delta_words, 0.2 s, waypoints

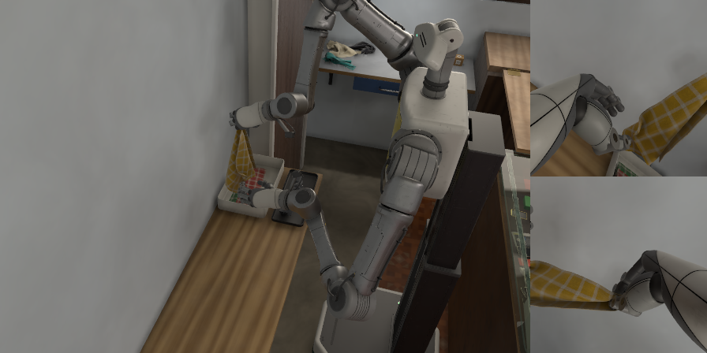R -73 901 1291, -29 62 73, -93 -1 -37, 0, tips 17 43 135, 24 54 136, 8 53 136, -12 52 132. L -33 1082 1193, -34 34 88, 93 0 37, 42, tips 14 -21 134, 25 -80 135, 7 -80 135, -12 -80 131. Base. Camera 1371, 1 66 75, 100 -1 0

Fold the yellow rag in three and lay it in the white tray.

R right 0t503528488i497482492m498491494 L near 1 tipaway 0 open 1t500500500i500499500m500501500r500500500 B500500500
